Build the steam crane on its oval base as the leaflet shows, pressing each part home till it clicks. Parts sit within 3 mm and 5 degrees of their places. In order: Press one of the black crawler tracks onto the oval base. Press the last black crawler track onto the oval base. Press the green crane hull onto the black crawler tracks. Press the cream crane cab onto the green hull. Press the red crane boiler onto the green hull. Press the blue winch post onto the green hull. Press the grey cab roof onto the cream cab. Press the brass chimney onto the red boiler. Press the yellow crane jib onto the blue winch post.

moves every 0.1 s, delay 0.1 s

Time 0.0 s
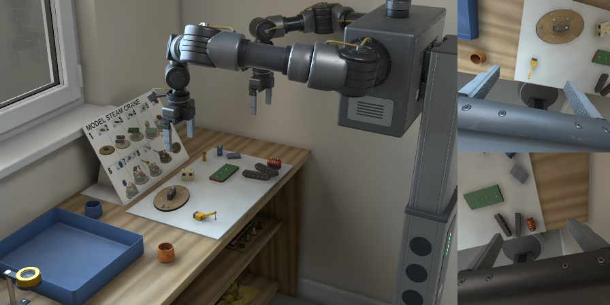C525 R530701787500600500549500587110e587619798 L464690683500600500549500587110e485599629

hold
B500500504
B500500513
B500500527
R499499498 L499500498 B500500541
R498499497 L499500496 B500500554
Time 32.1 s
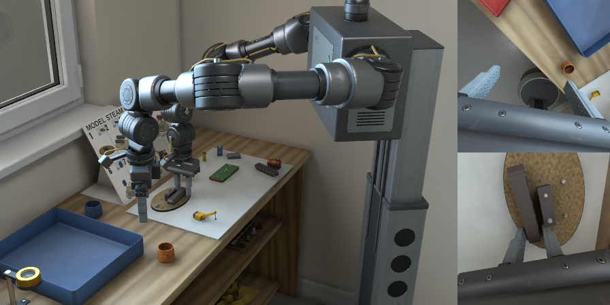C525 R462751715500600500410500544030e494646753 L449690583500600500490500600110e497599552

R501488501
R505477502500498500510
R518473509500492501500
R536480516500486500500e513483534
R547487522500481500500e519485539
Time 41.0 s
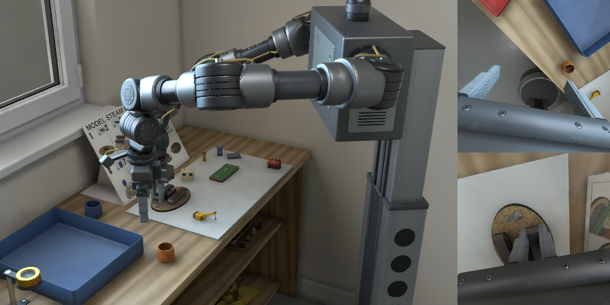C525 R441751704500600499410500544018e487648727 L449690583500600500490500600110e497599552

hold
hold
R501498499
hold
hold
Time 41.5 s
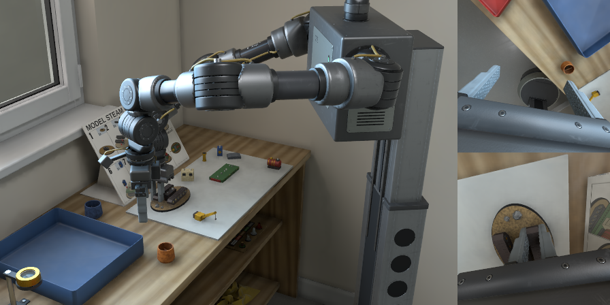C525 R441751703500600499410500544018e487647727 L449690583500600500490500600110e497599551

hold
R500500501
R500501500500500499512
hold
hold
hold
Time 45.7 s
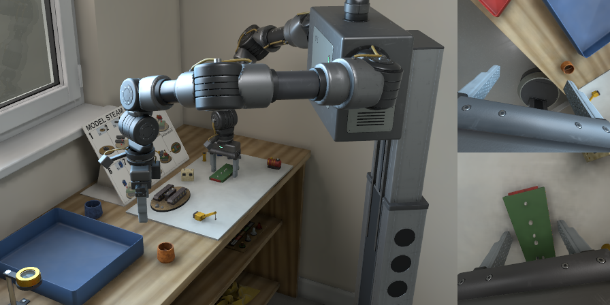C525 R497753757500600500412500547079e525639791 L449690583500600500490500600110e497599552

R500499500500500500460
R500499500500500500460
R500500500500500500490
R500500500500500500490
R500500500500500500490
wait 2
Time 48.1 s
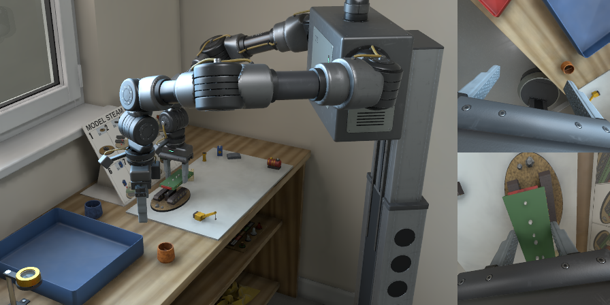C525 R457738715501600499411501545056e492639755 L449690583500600500490500600110e497599552

R491513490
R498509498
hold
hold
hold
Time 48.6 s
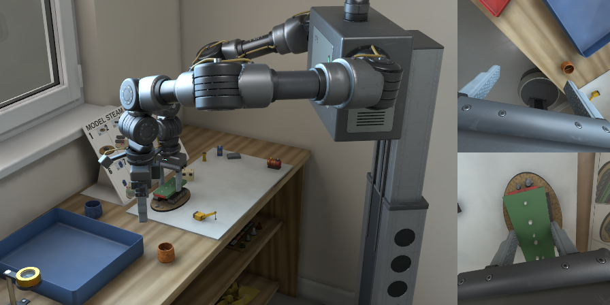C525 R452743710500600499410500544056e490643746 L449690583500600500490500600110e497599552

hold
R500500500501499500500
R500502500
R500503500e498498497
R501504500
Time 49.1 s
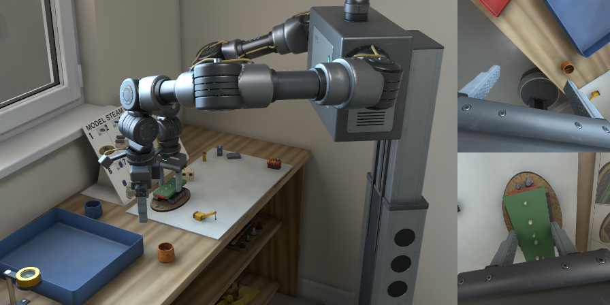C525 R452743710500600500410500543056e489643746 L449690583500600500490500600110e497599552

R500504500
R500504499
hold
hold
R500505500
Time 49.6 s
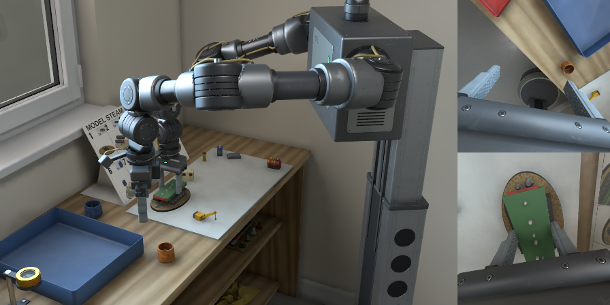C525 R452745709500600500410500543056e489643745 L449690583500600500490500600110e497599552

R500509500
R500511500
R500513500
hold
hold
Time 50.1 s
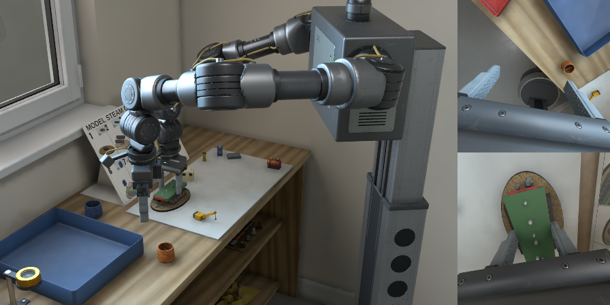C525 R452745710500600500410500543056e489644744 L450689583500600500490500600110e497599552

R500508500
R500504500
R500500500
R500498500
R500497500
hold
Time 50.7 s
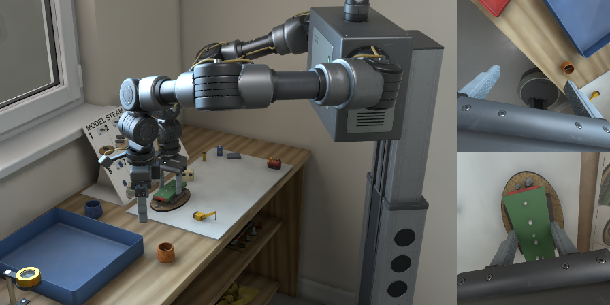C525 R452745710500600500410500543056e489643745 L449690583500600500490500600110e497599552

hold
hold
hold
R500500500
R500501499500500500512
R501501499
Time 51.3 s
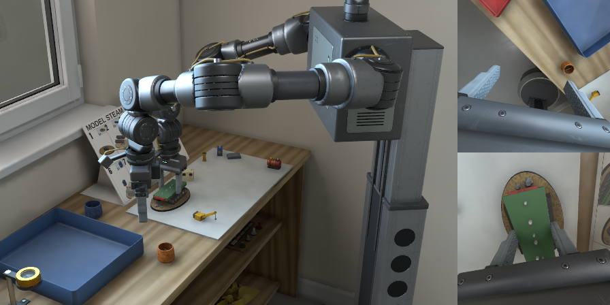C525 R452745710500600500410500543056e489643745 L449690583500600500490500600110e497599551

hold
hold
hold
hold
R501490503500499500500
R502480507500498500500
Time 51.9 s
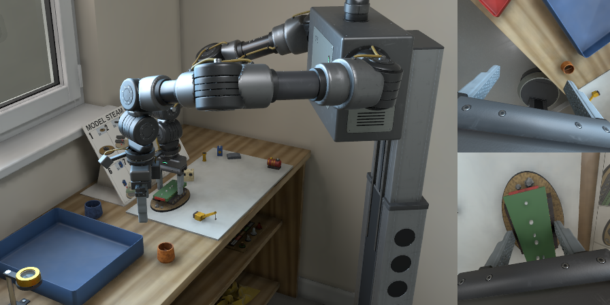C525 R452745709500600500410500543068e489643745 L449690583500600500490500600110e497599552

R506476520500493500500
R512483534500489500500
R515490545500485500500
R516494548499483500500
R516497550499482499500e519486538
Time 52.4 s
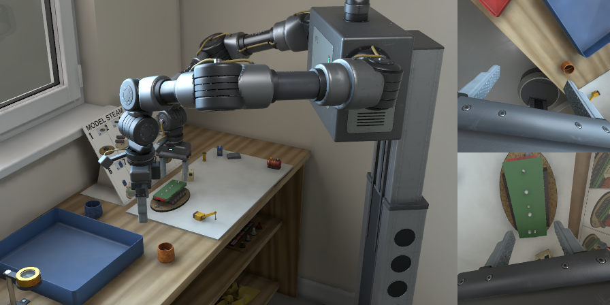C525 R455737718499600501406499534068e493637758 L449690583500600500490500600110e497599552

R516500548500483499500
R515503544500485500500
R513506537500488500500
R509509526500492500500
R504510514
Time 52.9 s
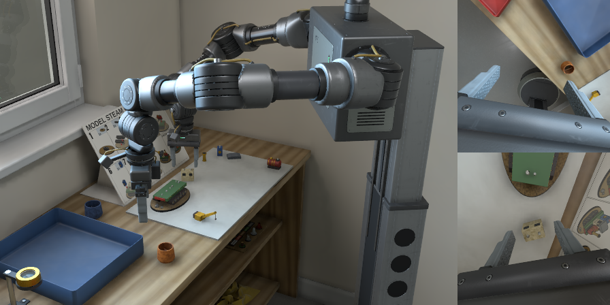C525 R463737743500600500400500504068e502633774 L449690583500600500490500600110e497599552

R502507504
R500503501500500500500
R500500500
hold
hold
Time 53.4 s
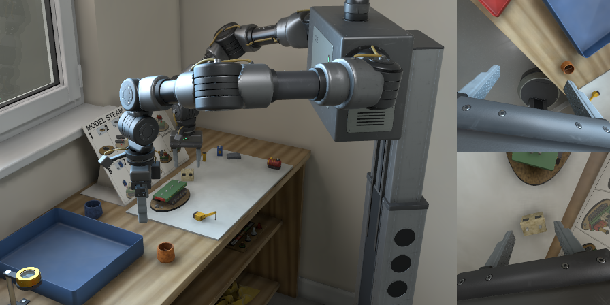C525 R464740746500600500400500501068e503634775 L449690583500600500490500600110e497599552

R500508500500499500500
R500517500
R501522500
R500520499
R500514500
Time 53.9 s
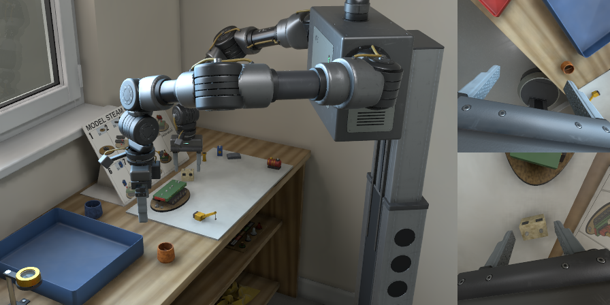C525 R464746747500600500400500500068e503637773 L449690583500600500490500600110e497599552

R500509500
R500503500
hold
hold
R500500500500500500460
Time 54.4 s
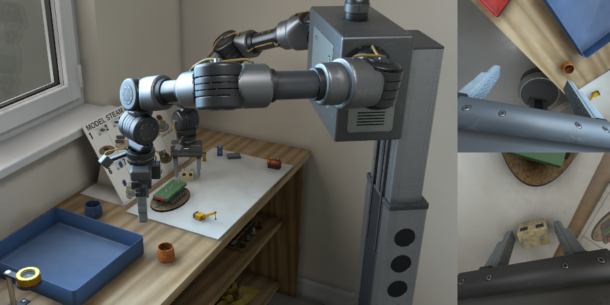C525 R464750746500600500400500500068e503640771 L449690583500600500490500600110e497599552

R500500500500500500460
R500500500500500500460
R500500500500500500460
R500500500500500500460
R501500500500500500490
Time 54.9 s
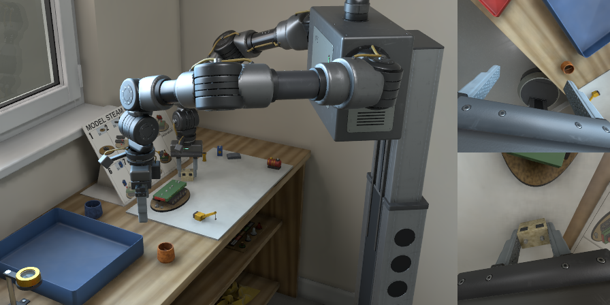C525 R464750746500600500400500500043e503640771 L449690583500600500490500600110e497599552

R501500500500500500490
R500500500500500500490
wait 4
R499487497500502500500
R498474492500505500500
R493465480500510500500
R490464468501513500500e486484490
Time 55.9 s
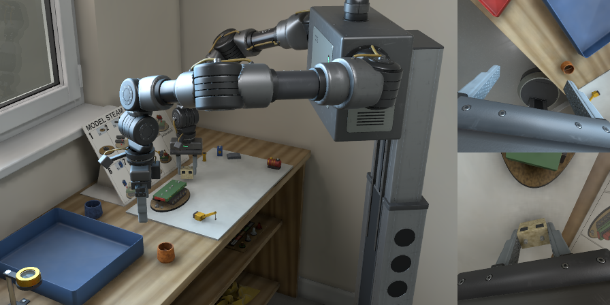C525 R463745745500600499400500503043e503637773 L449690583500600500490500600110e497599552

R487468458501515500500e480488480
R485474453500516499500e478491474
R484483451500517499500
R483489451500516500500
R486501456500514500500
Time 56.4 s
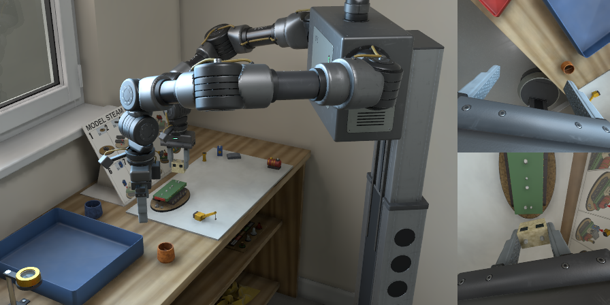C525 R457731726500600500404500528043e494632764 L449690583500600500490500600110e497599552

R489511463500511500500
R494516478500507500500
R497515491
R499509499500502501500
hold
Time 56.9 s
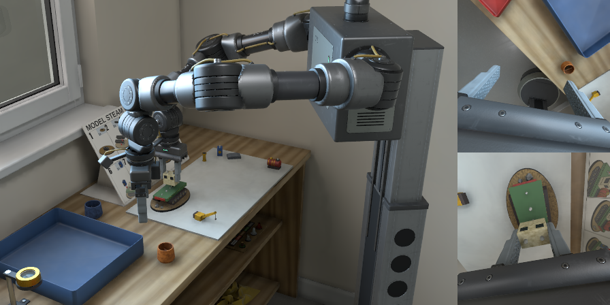C525 R452735711500600500410500543043e489637750 L449690583500600500490500600110e497599552

hold
hold
hold
R500501500499499500500
R500502501
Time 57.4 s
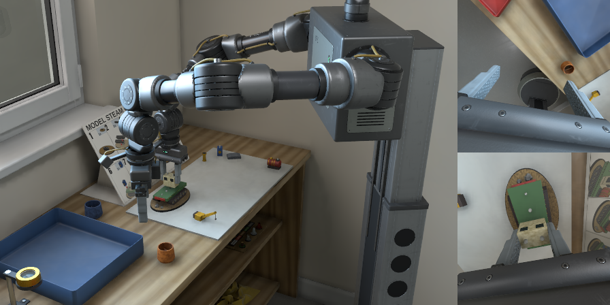C525 R452737711500600500410500544043e489638750 L449690583500600500490500600110e497599552

R501503501
R501504500
R500504500
R500504499
R500503500
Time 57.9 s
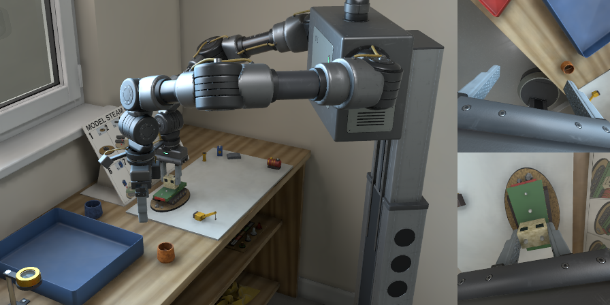C525 R452738711500600499410500543043e489639750 L449690583500600500490500600110e497599552

hold
hold
R500504500
R500508500
R500510500
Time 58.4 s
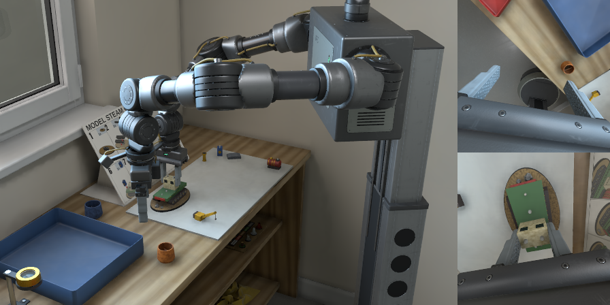C525 R452739711500600499410500543043e490640749 L449690583500600500490500600110e497599552

R500511500
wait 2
R500507500
R500503500
R500500500
R500497500
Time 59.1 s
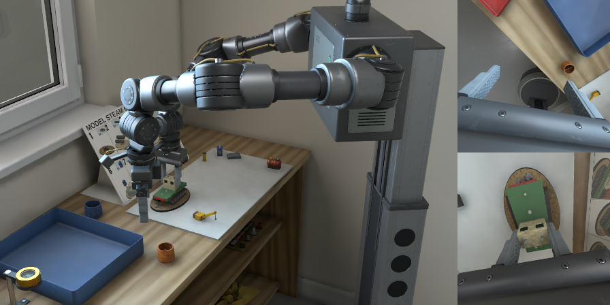C525 R452739711500600500410500543043e489640749 L449690583500600500490500600110e497599552

hold
hold
hold
R501499499
R500500499500500500513
